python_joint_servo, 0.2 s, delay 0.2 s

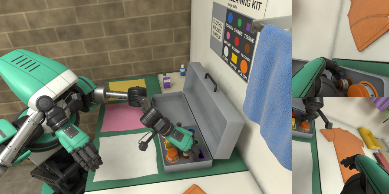R joints 122 40 -57 121 -103 112 -108, 488 -92 173, 0 0 -100, 100 0 0, 96, tips 15 -12 123, 21 106 124, 4 106 125, -13 107 122, -28 104 102. L joints 109 26 -67 76 39 -94 28, 734 173 68, 2 41 -91, -100 5 -1, 35, tips 15 -21 125, 24 -71 125, 7 -71 126, -10 -40 65, -22 -40 58. Torso joints 66. Base. Camera 967 -340 707, -52 66 -55, 82 56 -10
right.servo_j([2.126, 0.700, -1.003, 2.109, -1.793, 1.953, -1.884])
right.gripper.move(0.096)
right.move_thumb(0.015, -0.012, 0.123)
right.move_index(0.021, 0.106, 0.124)
right.move_middle(0.004, 0.106, 0.125)
right.move_ring(-0.013, 0.107, 0.122)
right.move_little(-0.028, 0.104, 0.102)
left.servo_j([1.906, 0.447, -1.163, 1.326, 0.687, -1.637, 0.494])
left.gripper.move(0.035)
left.move_thumb(0.015, -0.021, 0.125)
left.move_index(0.024, -0.071, 0.125)
left.move_middle(0.007, -0.071, 0.126)
left.move_ring(-0.010, -0.040, 0.065)
left.move_little(-0.022, -0.040, 0.058)
torso.move(0.066)
base.move(0.000, 0.000, 0.000)

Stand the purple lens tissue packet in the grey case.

left.servo_j([1.943, 0.433, -1.142, 1.302, 0.703, -1.661, 0.462])
left.move_thumb(0.014, -0.021, 0.125)
left.move_ring(-0.010, -0.040, 0.066)
left.move_little(-0.021, -0.040, 0.059)
